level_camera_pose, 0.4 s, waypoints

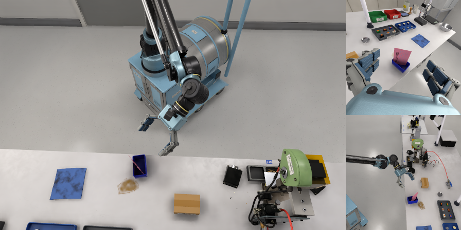R -96 752 304, -65 53 -54, -63 1 77, 120. Camera 938, -2 87 49, 100 2 0
R476688326435553446437501577120

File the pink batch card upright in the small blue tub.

done
